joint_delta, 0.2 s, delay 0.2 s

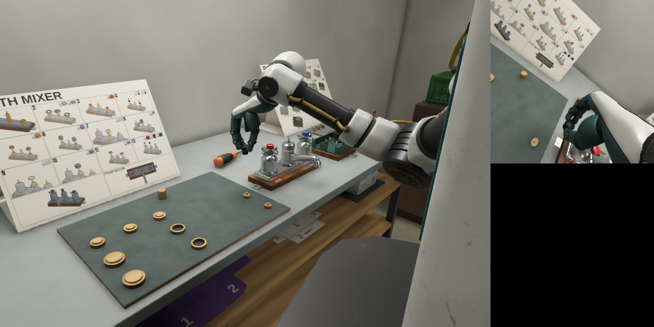R joints 18 47 102 37 -79 20, 505 -471 137, 0 0 -100, 98 -21 0, 14, tips 15 32 124, 24 61 126, 6 62 125, -10 43 56, -22 41 51. Torso joints 352. Base. Camera 79 219 434, 48 -78 -39, -85 -53 2

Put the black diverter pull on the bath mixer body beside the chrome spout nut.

R483658399670601442486t502512497i499493498m500495498r500500500l500500500 B500500500
